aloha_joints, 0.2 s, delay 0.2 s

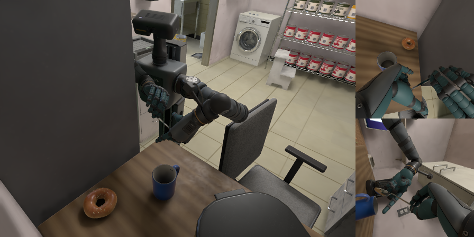R joints 139 -1 -112 118 7 -62 94, 398 215 222, 87 36 -33, -7 75 65, 0, tips 15 41 124, 21 53 125, 4 55 125, -12 49 122, -28 51 109. L joints 89 75 -54 89 123 -97 51, 385 252 170, -37 -75 -55, -87 6 49, 69, tips 16 10 124, 15 -104 124, 6 -44 74, -10 -40 66, -22 -39 59. Torso joints 625. Camera 868 534 640, -71 -36 -61, -49 87 7
[1.549, 1.301, -0.940, 1.546, 2.148, -1.684, 0.894, 0.72, 0.016, 0.010, 0.124, 0.015, -0.104, 0.124, 0.006, -0.044, 0.074, -0.010, -0.040, 0.066, -0.022, -0.039, 0.059, 2.431, -0.022, -1.953, 2.056, 0.123, -1.074, 1.649, 0.00, 0.015, 0.041, 0.124, 0.021, 0.053, 0.125, 0.004, 0.055, 0.125, -0.012, 0.049, 0.122, -0.028, 0.051, 0.109, 0.625]

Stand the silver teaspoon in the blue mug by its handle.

[1.559, 1.290, -0.938, 1.518, 2.142, -1.704, 0.885, 0.74, 0.015, 0.012, 0.123, 0.016, -0.105, 0.124, 0.006, -0.044, 0.074, -0.010, -0.040, 0.066, -0.021, -0.039, 0.059, 2.431, -0.021, -1.953, 2.056, 0.122, -1.074, 1.649, 0.00, 0.017, 0.055, 0.118, 0.021, 0.044, 0.122, 0.004, 0.050, 0.123, -0.012, 0.049, 0.122, -0.028, 0.051, 0.109, 0.626]
